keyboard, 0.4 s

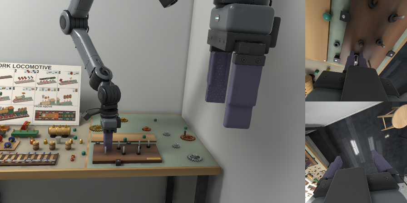R 103 100 356, 0 100 0, 2 0 -100, 94. L -141 486 1012, 0 100 0, 29 0 -96, 15. Base. Camera 514, 2 28 96, 100 -7 0

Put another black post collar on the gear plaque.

L> f2 z15
